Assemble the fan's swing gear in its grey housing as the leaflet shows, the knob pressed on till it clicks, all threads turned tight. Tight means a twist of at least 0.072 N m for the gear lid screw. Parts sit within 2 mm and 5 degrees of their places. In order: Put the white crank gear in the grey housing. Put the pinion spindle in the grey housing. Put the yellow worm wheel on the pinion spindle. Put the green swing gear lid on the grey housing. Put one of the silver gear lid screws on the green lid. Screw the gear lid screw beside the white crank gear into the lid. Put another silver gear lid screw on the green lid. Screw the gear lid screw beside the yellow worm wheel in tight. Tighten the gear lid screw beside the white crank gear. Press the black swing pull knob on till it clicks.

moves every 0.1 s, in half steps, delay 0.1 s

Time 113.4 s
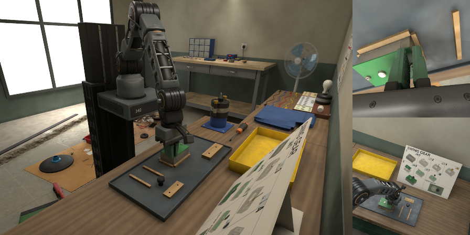C521 R498596400500600500426500433008e472485452

hold
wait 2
R495500496500550500500
R490498493500598500500
R486498495500614500500
R486500498500616500500
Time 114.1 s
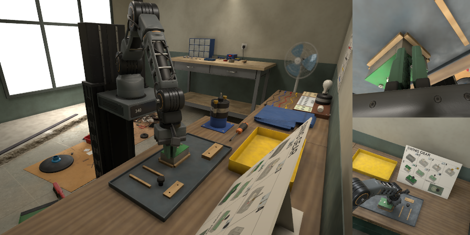C521 R497596399500600500403500474008e471485452

R486500501500616500500
R486498505500616500500
R488498507500616500500
R490500510500616500500
R492500513499618498500
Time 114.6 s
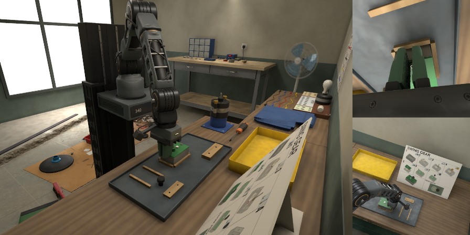C521 R493596401499600500442500581008e469484452

R495500514499616498500
R498500514502616499500
R501500514502610499510
R502498509500570500505
R501498502500520500500
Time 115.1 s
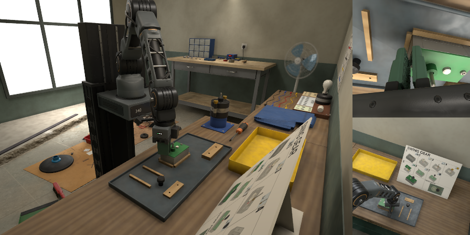C521 R492596404500600500533500594008e469482454

R499498496500458500500
R499498488500410500500
R499500486500390500500
R502502486500386500500
R506502488500386500500
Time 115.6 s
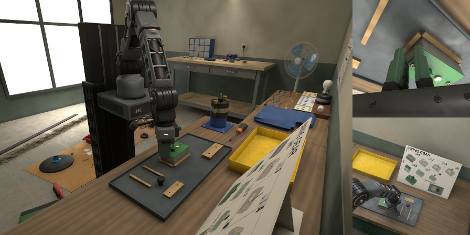C521 R492596402500600500469500595013e469483453

R510500490501386502500
R511500492501386502500
R514498492500386500500
R515500496500386500500
R514500499500384500500
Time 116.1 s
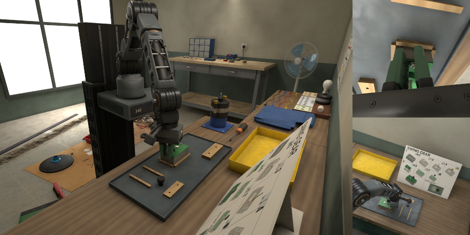C521 R495596399500600500402500518013e470485452

R514500502500386500500
R512500506500392500487
R508500504500430500500
R503500500500480500500
R495500496500542500500
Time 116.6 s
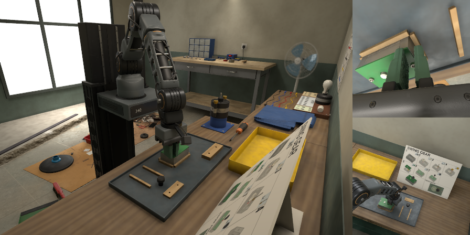C521 R498596400500600500421500439012e472485452

R489500496500590500500
R486500498500612500500
R486500501500616500500
R485500504500614500500
R488500507500612500500
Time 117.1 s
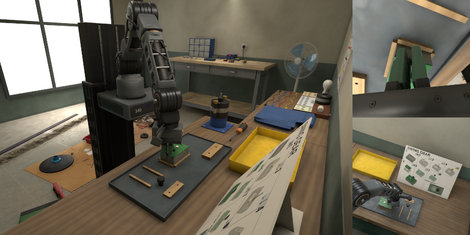C521 R495596399500600500405500532007e470485451

R489500508500614500500
R491500512500614500500
R492500513500614500500
R496500515500614500500
R499500516500614497500
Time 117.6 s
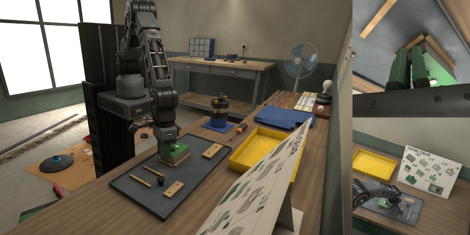C521 R492596402499600500484500599007e469483453

R502500513500606497500
R503500508500566500500
hold
R503500500500504500500
hold
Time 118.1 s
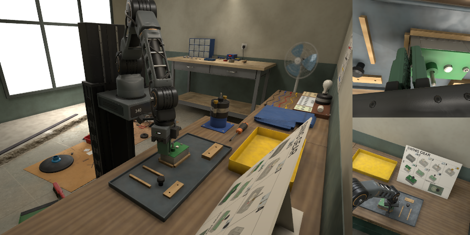C521 R492596404500600500534500594007e469482454

hold
R502500499500500500510
R502500499500494500506
R500500493500452500500
R499500488500406500500
R501500484500386500500
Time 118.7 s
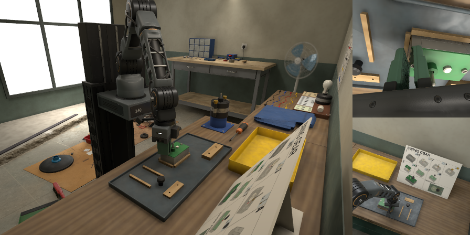C521 R492596403500600500511500599017e469483453

R504500485500382500500
R506500488500382500500
R509500488500382500500
R511500492500382500500
R515500494500382500500
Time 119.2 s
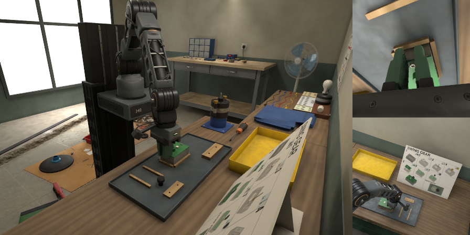C521 R493596400500600500423500563013e469484452

R515500496498384501500
R514500499498382501500
R514500505501382502500
R513500508501390502500
R508504504500432500500
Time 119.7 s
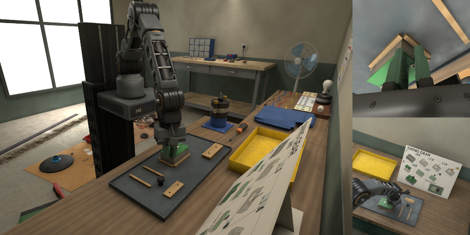C521 R498596400500600500414500449013e472485452

R501506502500478500487
R500508500500500500500
R497508500500510500500
R496508498500532500500
R492508496500556500500
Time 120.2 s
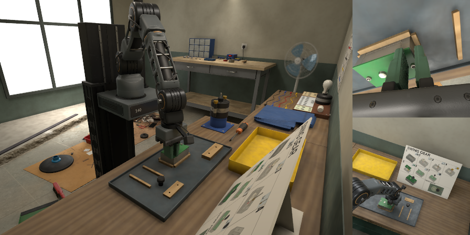C521 R498597400500600500424500435013e472486452

R490508497499580498500
R488508497500598500500
R486508498500606500500
R487508502500606500500
R486508505500606500500
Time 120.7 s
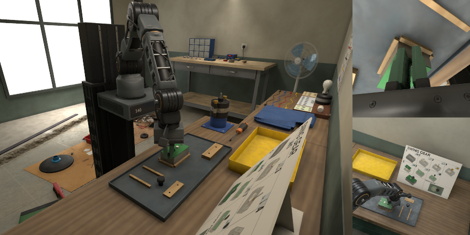C521 R495597399500600500401500513007e470485451

R488508507500606500500
R489508508500606500500
R491508512500606500500
R494508512500598500500
R496508511500586500500
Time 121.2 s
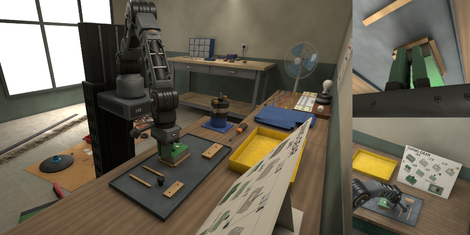C521 R492597401500600500454500589007e469484452

R498508511500578500500
R500508510500570500500
R502508509500560500500
R503508508500552500500
R504508505500544500500
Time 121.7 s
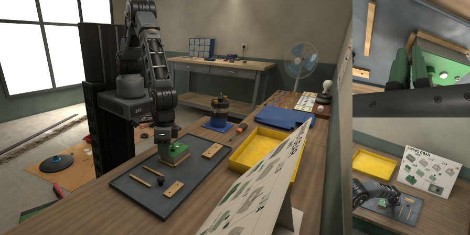C521 R492597403500600500515500599008e469483453

R504508505500536500500
R502508503500522500500
hold
hold
R500500500500500500500
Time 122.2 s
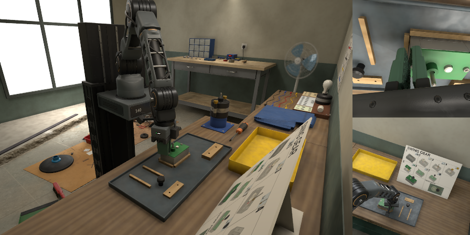C521 R492597404500600500535500594008e469482453

hold
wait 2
R502500499500500500510
R502500499500500500505
hold
hold
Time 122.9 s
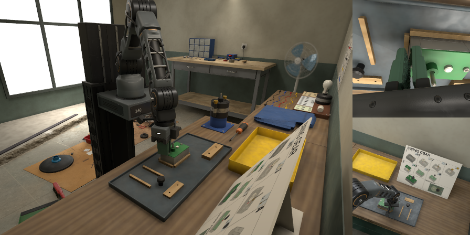C521 R492597404500600500535500594008e469482453

hold
hold
hold
R500484500500502500500
R500462500499500498500
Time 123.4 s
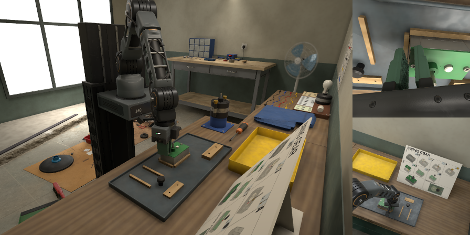C521 R492595404500600500535500594013e469482454

R501456502499470498500
R501462504500434500500
R505474506501408502500
R506480508501394502500
R510486510500392500500
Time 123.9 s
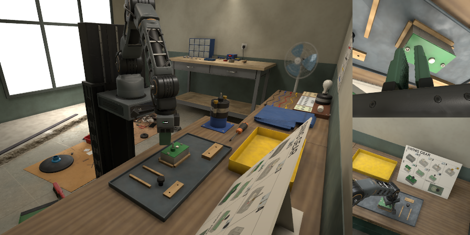C521 R493587405500600500483500599013e467477458

R512490513500390500504
R514494515498390501500
R515494516500390500500
R514496519500388500500
R514500519500390500500
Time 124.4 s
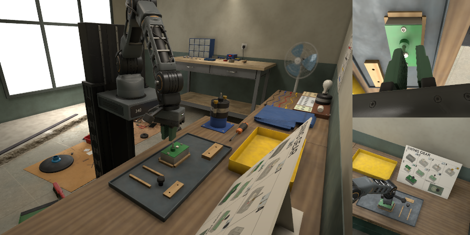C521 R497584410500600500403500524017e468474462

R516502518501392502500
R516504518500390503500
R516504518500390500500
R516506518500388500500
R516506518500390500500
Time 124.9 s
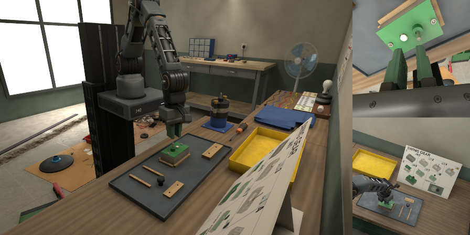C521 R501585414500600500423500437017e470474463

R517508520500390500500
R514508519500390500500
R513510518500390500500
R514512515500390500500
R514514515500390500500
